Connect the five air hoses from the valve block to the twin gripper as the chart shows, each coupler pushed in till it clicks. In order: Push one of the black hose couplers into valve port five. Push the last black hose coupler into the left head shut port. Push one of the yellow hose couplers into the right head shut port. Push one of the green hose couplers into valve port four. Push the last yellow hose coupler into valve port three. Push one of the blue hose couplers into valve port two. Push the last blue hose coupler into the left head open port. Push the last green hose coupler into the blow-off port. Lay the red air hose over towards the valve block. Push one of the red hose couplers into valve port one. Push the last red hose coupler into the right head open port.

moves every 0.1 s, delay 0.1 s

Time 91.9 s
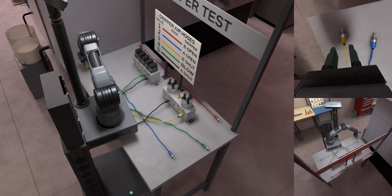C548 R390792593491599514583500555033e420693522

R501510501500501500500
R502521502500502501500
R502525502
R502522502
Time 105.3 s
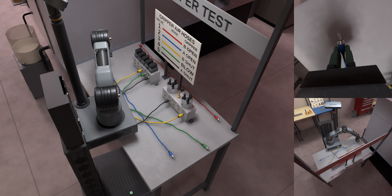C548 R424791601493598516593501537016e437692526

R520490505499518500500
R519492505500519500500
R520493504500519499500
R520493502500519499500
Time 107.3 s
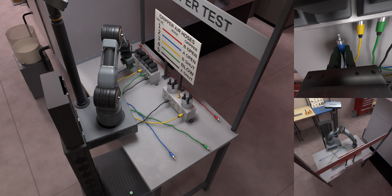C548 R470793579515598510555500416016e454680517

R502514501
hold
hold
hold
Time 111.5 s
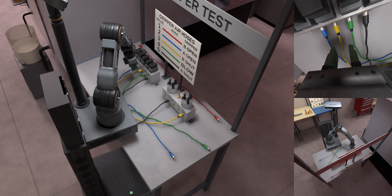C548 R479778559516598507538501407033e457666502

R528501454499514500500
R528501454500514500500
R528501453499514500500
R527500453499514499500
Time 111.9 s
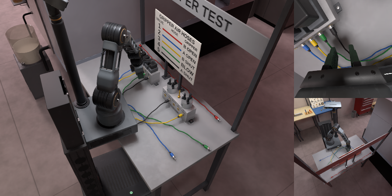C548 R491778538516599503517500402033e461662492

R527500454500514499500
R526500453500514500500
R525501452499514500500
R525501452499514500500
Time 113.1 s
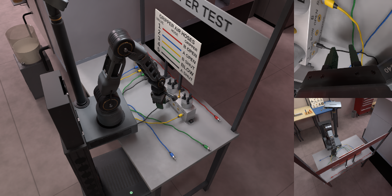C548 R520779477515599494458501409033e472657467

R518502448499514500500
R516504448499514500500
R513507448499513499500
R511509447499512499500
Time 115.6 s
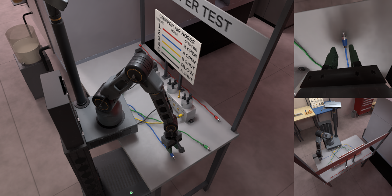C548 R530795418510598486418500443033e491669440

R495524503500504500500
R497520501
R499514500
R500510500
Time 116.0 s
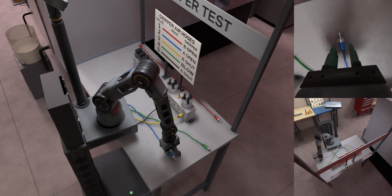C548 R528804419509598485416500445033e497675438

R500507501
R500504500
hold
R500502500501500500468
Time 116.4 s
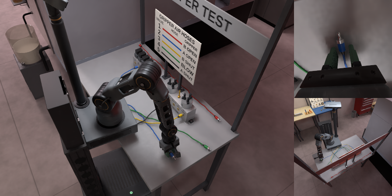C548 R528805419509598485416500445032e498676438

hold
hold
hold
hold
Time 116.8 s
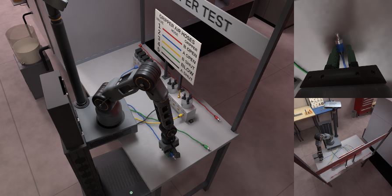C548 R527805419509599486416500445016e498676437

R504502502
hold
hold
R504489503500500499500
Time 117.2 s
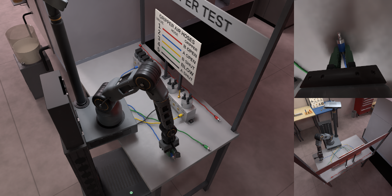C548 R528805419509599486416500445016e498676437

R507476507500498499500
R509469512500492500500
R512471516500486500500
R514478517500483500500
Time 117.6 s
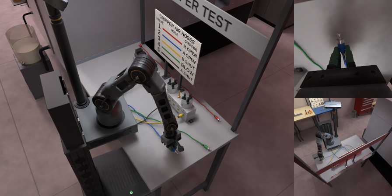C548 R533792425512598487425501433016e491668443

R514486517500482500500
R514491516500481500500
R514492516500481500500
R512493517500482500500
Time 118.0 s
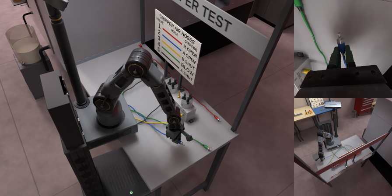C548 R538788431515598490444500417016e489666448

R510493518500482500500
R507494521500481500500
R504495524500481500500
R500495527500482500500
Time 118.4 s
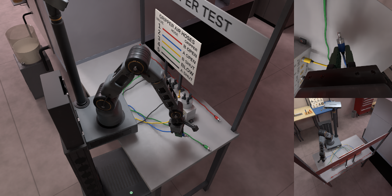C548 R541786440517598494470500405016e488665451

R496496531501482500500
R489497537501482500500
R484498542500482501500
R479499545500483500500
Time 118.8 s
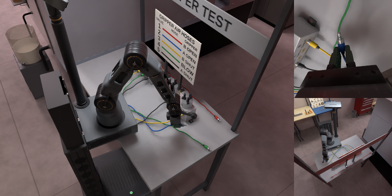C548 R536784459517598500501500400016e485662458

R476501546500484500500
R475501547501484500500
R475500547501484501500
R474500548501484501500
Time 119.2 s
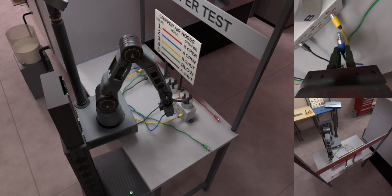C548 R525784479517599504525500403016e479660466

R474501548501484500500
R474501548500484500500
R475502547500484500500
R479510542501486501500
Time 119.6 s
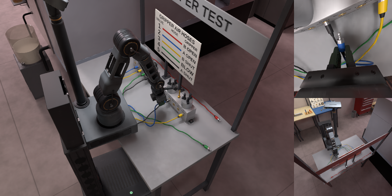C548 R515785497516598507545499411016e475660475

R485519535501489501500
R494524522501494500500
R500523509501498500500
R502514502
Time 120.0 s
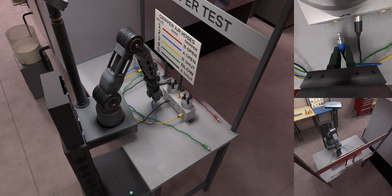C548 R512795507514599510555500417016e481665484

R501505500
hold
hold
hold
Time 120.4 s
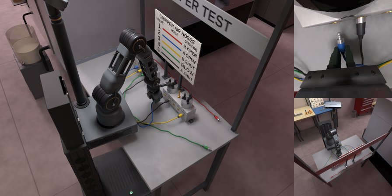C548 R512795507514598510555501416016e482666485

hold
hold
R505499503499501500500
R509499506
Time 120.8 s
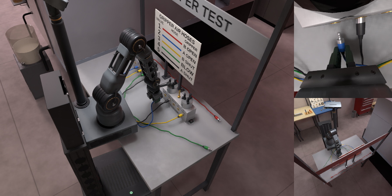C548 R513795507514599509554500416016e482666485

R509499507
R507500505
R507500504
R507500504
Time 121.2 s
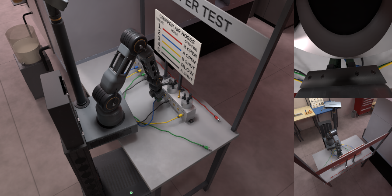C548 R516795510514599509554500416016e483667486

R509499506
R512500507
R514500508
R515499509
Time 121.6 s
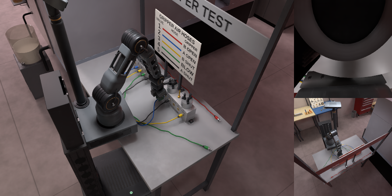C548 R519795512513599508554500416016e484668487

R515499509
hold
hold
R505500503
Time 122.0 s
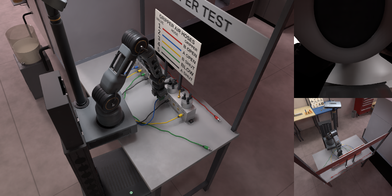C548 R519795512512599507554500416016e485669487

R499500499
R498500498
R498499498501500499516
hold
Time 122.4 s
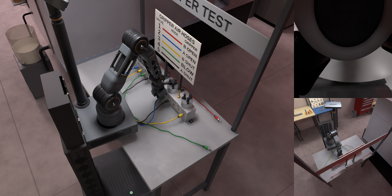C548 R519795512514599509555500416016e484668487

R499499499500501500500
hold
R499500500
hold
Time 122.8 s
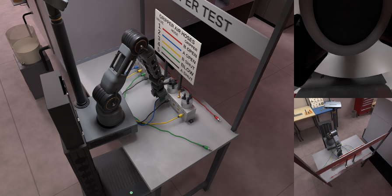C548 R518795511514599509554500416032e484668487

R500500500
hold
hold
R495488496
R489476491
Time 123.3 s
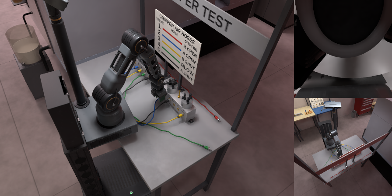C548 R517791510515599509554500416032e482667486

R484466484500501500500
R486464477500503500500
R500473466500506500500
R515486458500509500500
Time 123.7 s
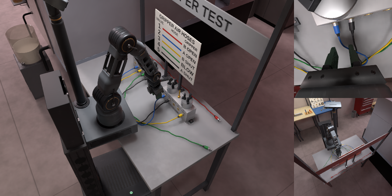C548 R514778498516598509548500412032e469657473

R524495454500510500500
R527498453499511500500
R527500453499511500500
R528501454499511500500
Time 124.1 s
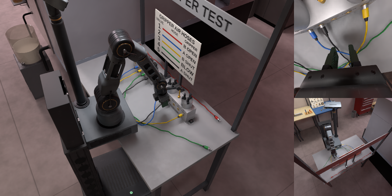C548 R524778481516598507536500407032e472657466

R528501453499511500500
R528500453499511500500
R527500453500512500500
R527501453500512500500
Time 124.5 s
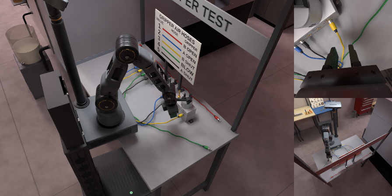C548 R537778459517598504517501401032e478659459

R527501453499511500500
R527501453499511500500
R528502454499512500500
R530504455499512499500
